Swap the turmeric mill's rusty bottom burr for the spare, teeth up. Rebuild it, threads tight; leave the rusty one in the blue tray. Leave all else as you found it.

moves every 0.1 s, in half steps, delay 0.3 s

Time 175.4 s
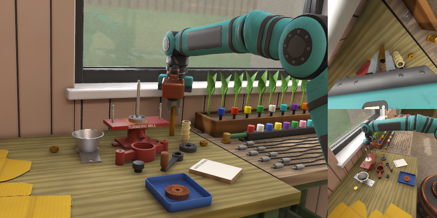C514 R516574547500600500599500487017

R454368455500520500500
R449370449500522500500
R443374445500524500500
R439378441500524500500
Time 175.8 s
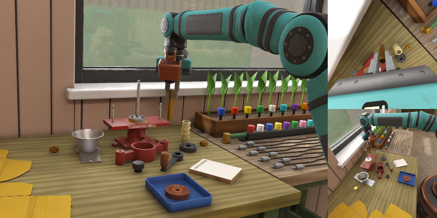C514 R511556543500600500598500479017

R433384436500526500500
R429390433500526500500
R428402433500528500500
R431422433501530502500
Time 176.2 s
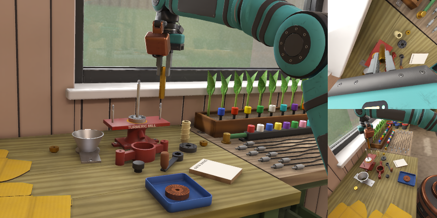C514 R502537535500600500594500467017

R444452444501528502500
R461482459501522502500
R479502475498514501500
R491510489498508501500
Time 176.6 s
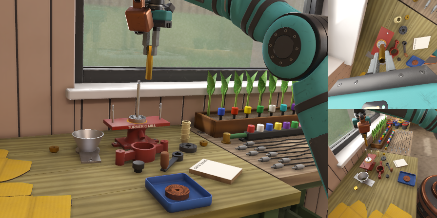C514 R491523525500600500588500453017

hold
hold
hold
hold
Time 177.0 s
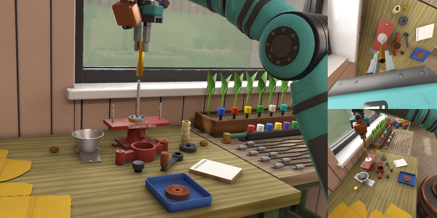C514 R487523521500600500584500446017

R503504498
R502512496
R502518496
R503524498
R502538499
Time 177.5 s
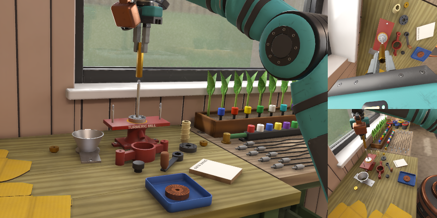C514 R487524520500600500584500446017

R502558499
R502582499500502500500
R503598498
R503604498
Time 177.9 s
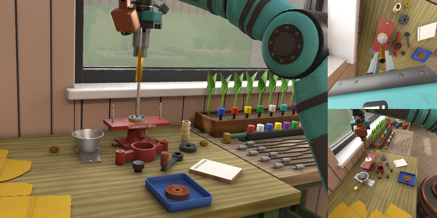C514 R487529520500600500584500446017

R503600498
R503584498
R503562498
R503534498
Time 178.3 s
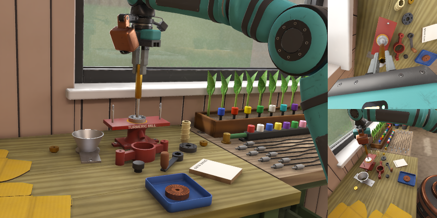C514 R487544520500600500583500445017

hold
R502502499
hold
hold
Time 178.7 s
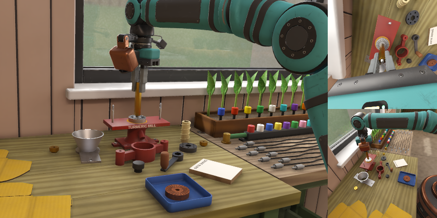C514 R487554520500600500584500445017

R502498499500500500540
R502498499500500500540
R502498499500500500540
R503496498500500500524
hold
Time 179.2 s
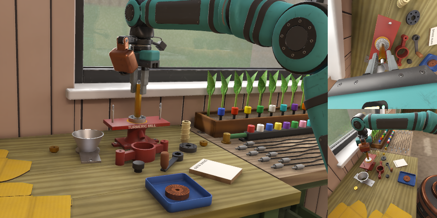C514 R487554520500600500584500445047

hold
R502486499
R502466499
R502438499
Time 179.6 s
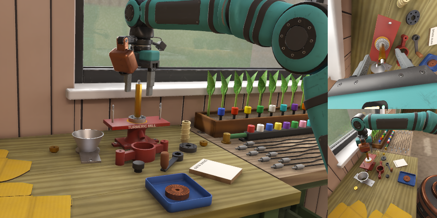C514 R487554520500600500584500445071

R503410498
R517402496505496497500
R539414494512494492500
R569450486521490489500
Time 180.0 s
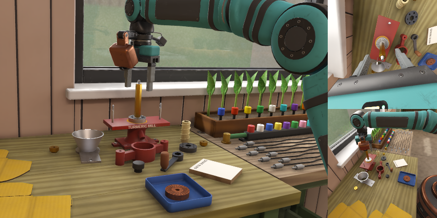C514 R487547520500600500584500445071

R599492480528488484500
R614532476530486484500
R618560476529486482500
R612582477526488485500
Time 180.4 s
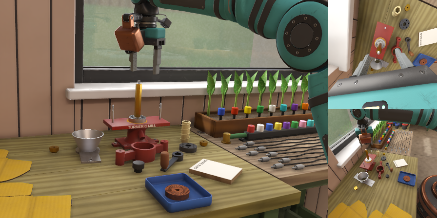C514 R494538519505600508586500449071

R603594480525488487500
R594606480523490488500
R583612482521490489500
R570620484520492490500
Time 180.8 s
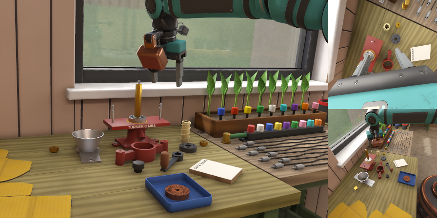C514 R512549516512596523589500455071

R556624487516492492500
R541622490515494493500
R530612493511496495500
R520594496507496497500
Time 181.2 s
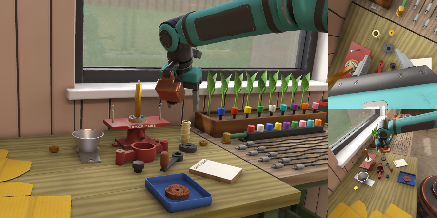C514 R523567513516592535591500459071

R512572497
R506546498503498501500
R504524498
hold
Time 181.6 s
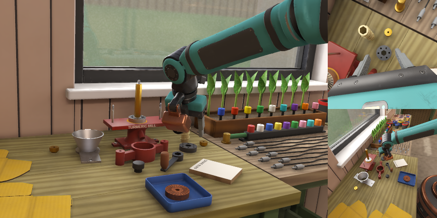C514 R527584513517590540592500461071

hold
hold
hold
R499512498
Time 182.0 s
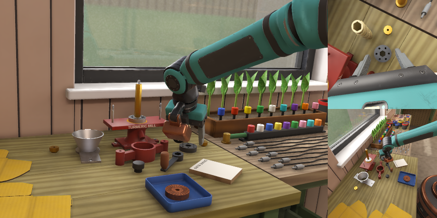C514 R527587513516590540592500462071

R499526498502500499500
R499536498
R502534499
R502522499
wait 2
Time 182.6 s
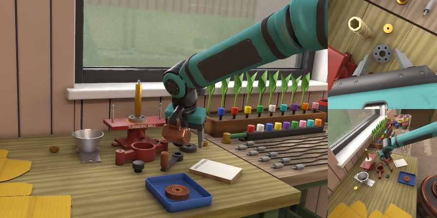C514 R527591513517590541592500462071

hold
hold
R501496497500500500460
R501496497500500500460
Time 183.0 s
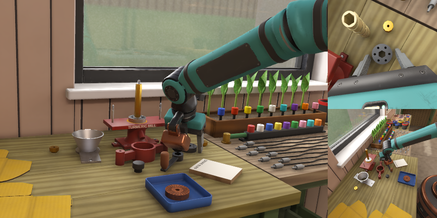C514 R527593513517590541592500462071

R501496497500500500460
R502496499500500500490
R502486499500500500490
R502466499500500500490
R500434500
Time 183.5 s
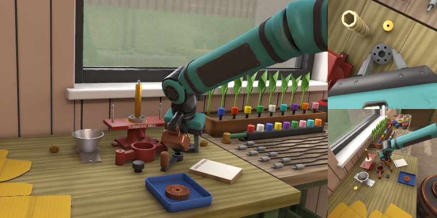C514 R527593513517590541592500462053

R496402500
R489376500
R481362501
R469360504
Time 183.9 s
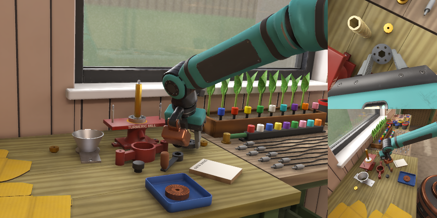C514 R527586513517590541592500462053

R459362506
R447366509
R436372512
R424382514
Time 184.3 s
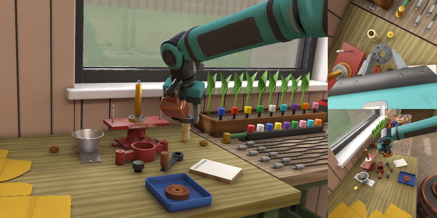C514 R523566513517590541592500462053

R409392516
R398406516500502500500
R388422518
R387444519
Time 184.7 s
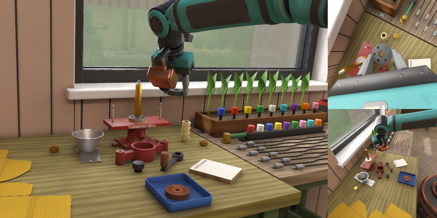C514 R511547515517590540592500462053

R395470519
R415496515
R446514510
R471520504
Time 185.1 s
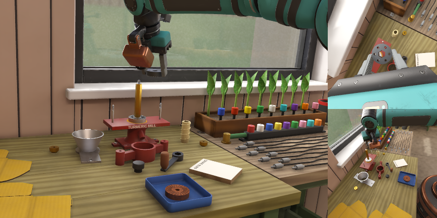C514 R494537518518590540592499461053

hold
hold
hold
hold
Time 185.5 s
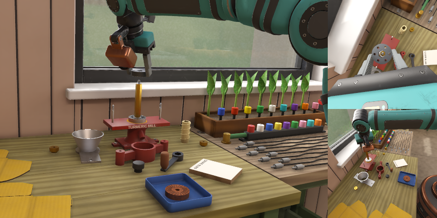C514 R487540520518590540592500461053

R502508499
R504518498
R504526498
R504526498
R504522498
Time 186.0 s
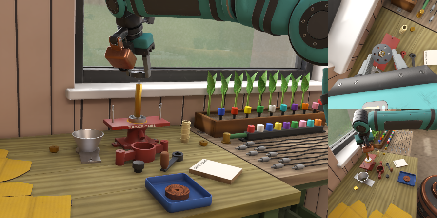C514 R486541520517590540592500461053

R502516499
hold
hold
hold
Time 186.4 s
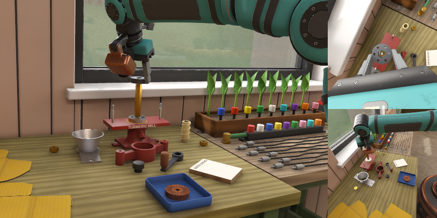C514 R486546520517590540592500461053

hold
R504516498
R504540498
R504572498
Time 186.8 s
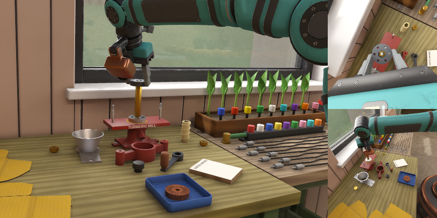C514 R486547520517590540592500461053

R502590499
R501598497
R501594497
R503578497501500502500
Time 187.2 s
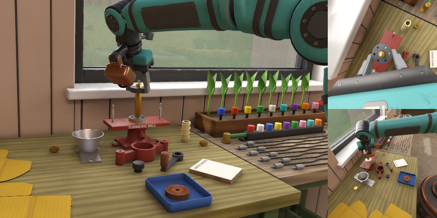C514 R487556520518590540592500461053

R504558498
R504532498
hold
hold
